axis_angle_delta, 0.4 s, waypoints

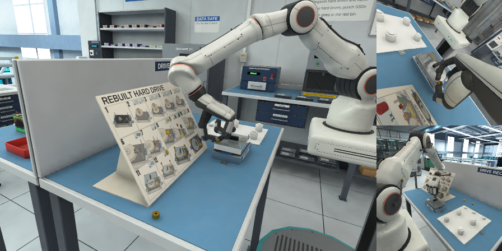R 485 311 53, -3 0 -100, -87 -49 3, 2, tips 24 49 155, 36 81 156, 9 64 89, -15 61 80, -31 59 72. Base. Camera 218 1053 369, 45 -84 -31, -88 -48 4

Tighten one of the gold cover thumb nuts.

position: -0.2 -0.2 0.0; rotation: -0.01 -0.01 1.00 53.3; gripper: 0.9; thumb: 0.1 -0.4 0.0; index: -0.6 0.7 0.0; middle: 0.0 -0.2 1.0; ring: 0.0 0.0 0.6; little: 0.1 -0.3 0.4
base: 0.0 0.0 0.0
